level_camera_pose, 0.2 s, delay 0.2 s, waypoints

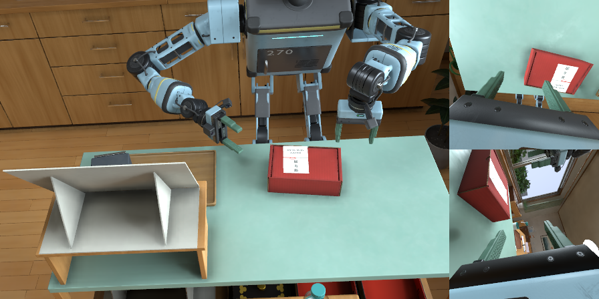R -24 1058 1066, 68 0 -73, 1 -100 0, 80. L 305 981 975, 0 100 0, -99 0 13, 80. Base. Camera 1184, -4 72 70, 100 6 0
R494764516568500427501400500080 L576745494500600500401500513080 B500500500

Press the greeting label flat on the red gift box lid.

done
